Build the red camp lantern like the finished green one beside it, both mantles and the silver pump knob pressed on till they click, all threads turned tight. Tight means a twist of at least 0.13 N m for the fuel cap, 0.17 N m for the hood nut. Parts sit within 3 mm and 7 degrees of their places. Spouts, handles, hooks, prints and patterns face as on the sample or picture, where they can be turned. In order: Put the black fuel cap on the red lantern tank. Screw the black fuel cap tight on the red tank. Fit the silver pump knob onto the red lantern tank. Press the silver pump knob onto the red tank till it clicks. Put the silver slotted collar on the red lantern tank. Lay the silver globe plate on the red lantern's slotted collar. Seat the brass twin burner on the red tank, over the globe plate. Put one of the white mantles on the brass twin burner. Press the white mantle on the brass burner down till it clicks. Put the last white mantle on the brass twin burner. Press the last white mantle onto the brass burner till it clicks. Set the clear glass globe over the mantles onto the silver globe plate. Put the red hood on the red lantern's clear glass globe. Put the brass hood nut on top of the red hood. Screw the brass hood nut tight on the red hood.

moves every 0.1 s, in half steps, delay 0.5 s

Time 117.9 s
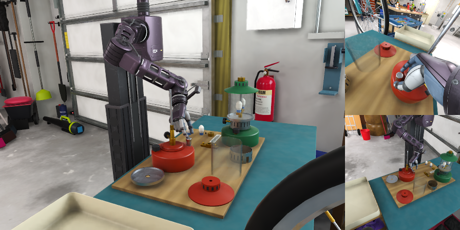C516 R510586488538590480453500412018t513518604i513561605m505537562r491534555l482534549e447512512

R501500503
R501504503
R503506502
R503510502
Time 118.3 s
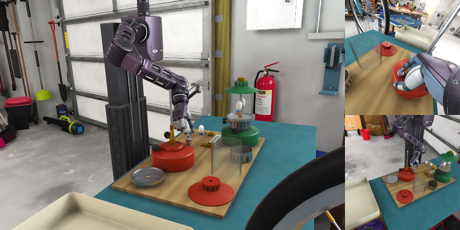C516 R510586488538590480453500412018t513518604i513561605m505537562r491534555l482533550e448513512

R501510503
R499514504e507500500
R501518503
R502522501
R502526501i498499500
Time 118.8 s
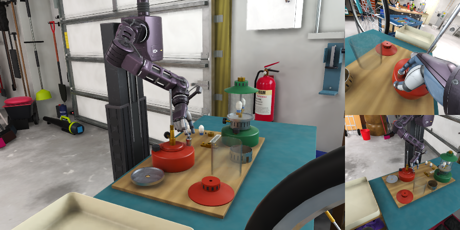C516 R511587488538590479453499412018t513518604i513561605m505537562r491534555l482533550e449513512

R501530503
R502534504
R504536505506500502500i497502501
R504536505i497502502
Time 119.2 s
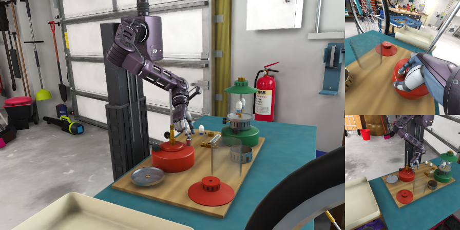C516 R510587488538590478453498412018t513518604i514560605m505537562r491534555l482533550e449513512

R504538505i497503502
R504534505i496503502
R504524505i496504502
R502510504
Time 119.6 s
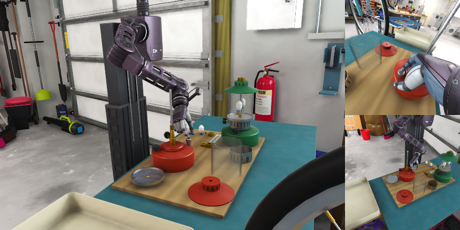C516 R510588488538589476453497412017t513518604i514559604m505537562r491534555l482533550e450514512

R502496504i496503502
R501486503
R499486502
Ri500499499
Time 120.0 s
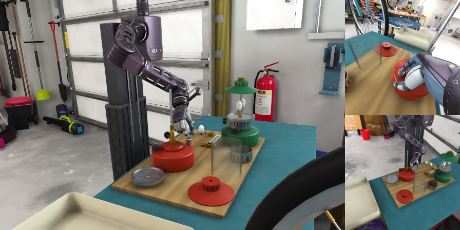C516 R511587488538590477453497412018t513518604i513560605m505537562r491534555l482533550e450514512

Ri501498498
Ri501498499
hold
R504494501500498500500
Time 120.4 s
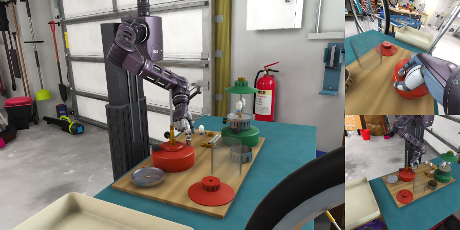C516 R511586488537591480453499412019t513518604i511563607m505537562r491534555l482533550e448512512

R514488500500496500500
R538484494499488497500
R566484486498476496500
R590484480498468496500e542498501
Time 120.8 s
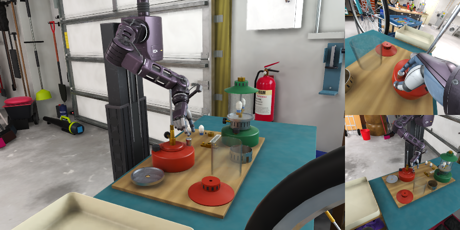C516 R511585489537591480453500412018t513518604i512561606m505537562r491534555l482533550e448512512

R598486478498466496500e548496503
R600486482499466494500e549500506
R596490489498466489500e545506508
R593492494498468484500e544508510
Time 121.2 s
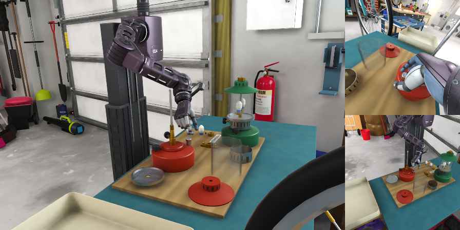C516 R518583487540590483461500408018t513518604i512561606m505537562r491534555l482533550e451512512

R594492495498470482500
R580492498498476484500
R558494499499482490500
R532496502500490493500
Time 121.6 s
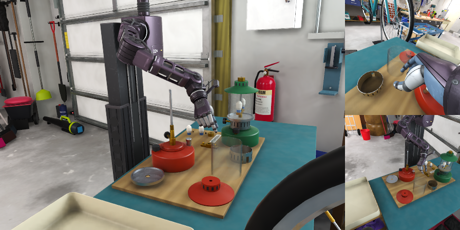C516 R541580483548587494487500401018t513518604i512561606m505537562r491534555l482533550e461512513

R514496500
R503498502499498497500
R501498503
hold
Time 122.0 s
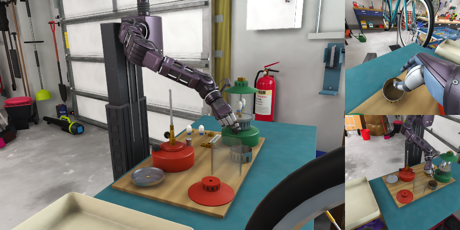C516 R555579482556583501501500400018t513518604i512561606m505537562r491534555l482533550e470514515

hold
hold
hold
hold
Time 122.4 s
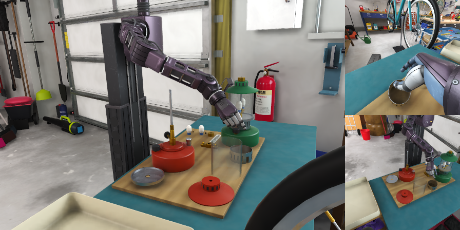C516 R557579482557582502504500400018t513518604i512561606m505537562r491534555l482533550e471515516

R498498503
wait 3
Rt499498501i500502500m500500501
Rt499487502i500515499m499503510r500499504l501500501
Rt498470497i502533493m498522529r499507525l501500513
Rt500459488i502538489m497555532r496538541l497518534
Rt499465484i503531487m498567517r498566531l492552532
Rt500478486i504519489m500549501r499565509l491571504
Rt501491492m501523494l493554488
Rm501510496r501516493l499524485
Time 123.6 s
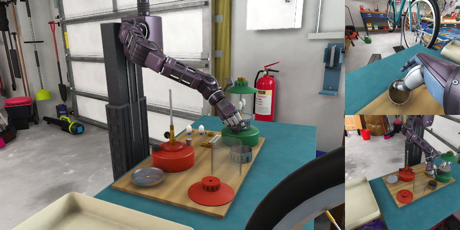C516 R557579482557582502504500400041t512505606i513576605m504541575r491533563l483532554e470515516

Rm500505497r500509495l501507492
R501502503t500506506i500489509m500489509r500490508l504492508
R501510503t500511509m500487509r500489508l503492508
R499516504t500511508i500488509m500487509r500487508l502492508
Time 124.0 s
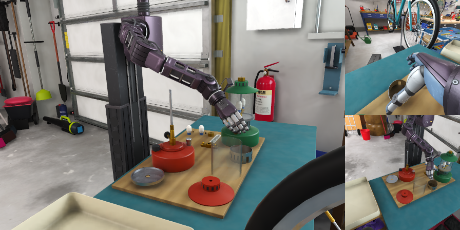C516 R557579482557582502504500400081t512470590i517608591m503605594r489602593l473598577e470515516

R498518503t500508505i500493504l500495504
R499518502t500505503i500495503m500497502l500498502
R499518502t500504502
R501518503t500499500i500497501m500498501
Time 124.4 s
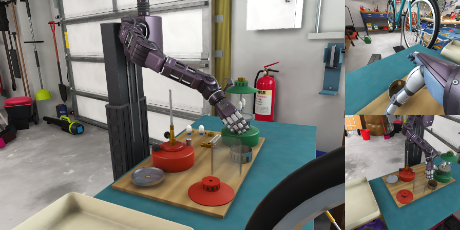C516 R557580482557582502504500400081t513474594i517602597m503601599r489600596l476598578e471515516

R499518504t500501499i500495502m500497501
R499516502t500499499i501500500m500499500
R499514502t500502501i500501500m500501500
R501514503i500502499
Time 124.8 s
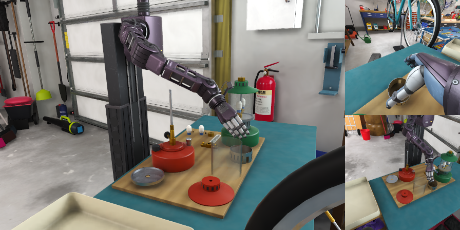C516 R557583482557582502504500400081t513482600i517595601m503595603r489595599l477592583e472518517

R499514504
R498514503
R499514502e508504505
R499516502
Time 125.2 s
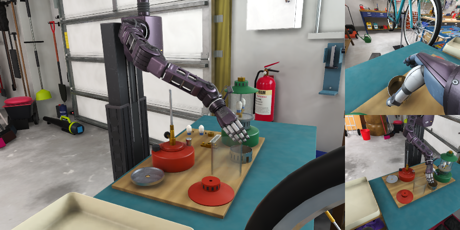C516 R557588482557582502504500400081t513483600i518593602m503593603r489594599l477592583e473520518

R501516503
R499516502
R499514502
R498514503
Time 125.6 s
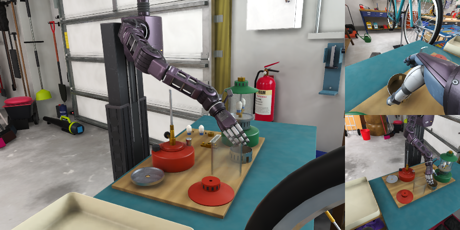C516 R557590482557582502504500400081t513485601i518593602m503594603r489594599l477592583e474522520

R499514504
R501514503
R499516502
R499516502
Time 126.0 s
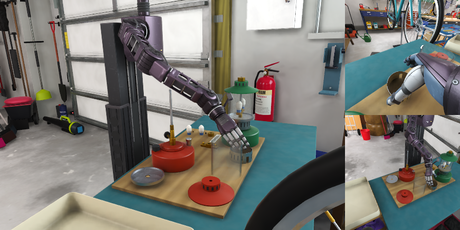C516 R557594482557582502504500400081t513485601i518593602m503594603r489594599l477592583e476524521

R499514504
R499514504
R499514502
R499514502
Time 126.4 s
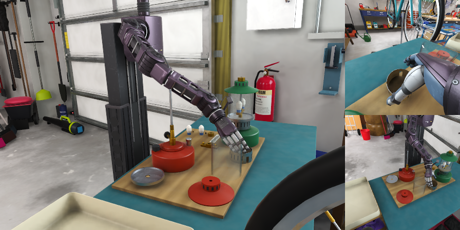C516 R557598482557582502504500400081t513485601i518593602m503594603r489594599l477592583e477526523

R499512502
R499508502
hold
hold
